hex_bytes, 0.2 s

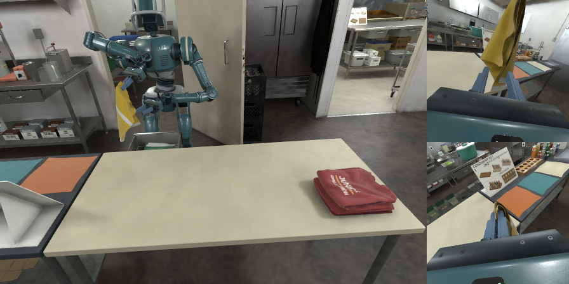R -472 385 1157, -50 44 -75, -83 0 55, 3. L -429 543 1207, -55 1 -83, -83 0 55, 39. Base. Camera 1524, -3 53 85, 100 5 0

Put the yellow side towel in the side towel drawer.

800800800800800800FFF800800800800800800A5F800800800
